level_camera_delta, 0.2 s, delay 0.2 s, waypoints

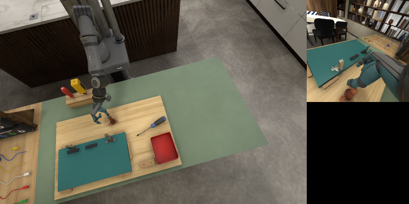R -340 780 268, 30 88 -38, -81 3 -58, 29, tips 13 10 105, 13 67 105, 5 37 63. Base. Camera 1774, -7 90 42, 100 8 0

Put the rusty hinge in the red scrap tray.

R502494538491520498499t500500500i500501500m500500500 B500500500
